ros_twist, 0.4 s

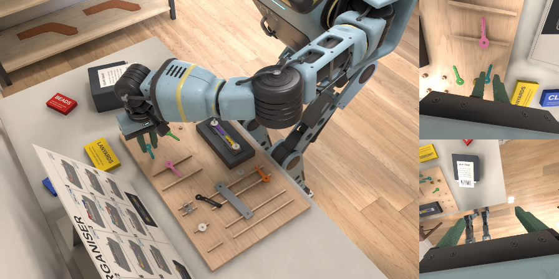R 438 -249 339, 0 0 -100, 0 -100 0, 110. L 597 95 46, 1 0 -100, 100 -9 1, 18. Base. Camera 800 732 860, -33 -54 -78, -84 55 -3

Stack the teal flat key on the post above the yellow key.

right_twist: {linear: {x: 0.000, y: 0.000, z: 0.000}, angular: {x: 0.00, y: 0.00, z: 0.00}}
right_gripper: {position: 0.110}
left_twist: {linear: {x: -0.001, y: 0.000, z: -0.046}, angular: {x: 0.00, y: 0.00, z: -0.02}}
left_gripper: {position: 0.018}
cmd_vel: {linear: {x: 0.000, y: 0.000}, angular: {z: 0.000}}
